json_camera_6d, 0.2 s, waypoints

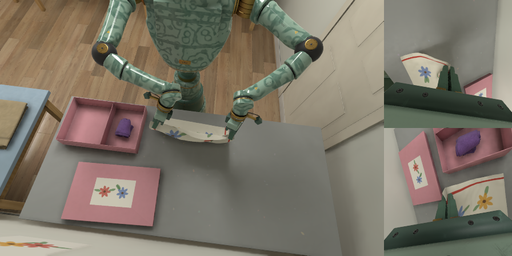R -173 -12 965, -43 61 66, 10 -70 71, 2. L 182 39 959, -9 70 71, -52 57 -64, 3. Base. Camera 1112, 5 -42 -90
{"right": {"position": [-0.173, -0.012, 0.965], "rotation": [-0.897, -0.370, -0.240, 0.098, -0.697, 0.710], "gripper": 0.002}, "left": {"position": [0.182, 0.039, 0.959], "rotation": [0.849, 0.425, -0.313, -0.520, 0.571, -0.636], "gripper": 0.003}, "base": [0.000, 0.000, 0.000]}

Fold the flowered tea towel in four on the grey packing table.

{"right": {"position": [-0.176, 0.022, 0.976], "rotation": [-0.897, -0.381, -0.222, 0.095, -0.657, 0.748], "gripper": 0.000}, "left": {"position": [0.178, 0.073, 0.969], "rotation": [0.852, 0.406, -0.331, -0.515, 0.531, -0.674], "gripper": 0.005}, "base": [0.000, 0.000, 0.000]}
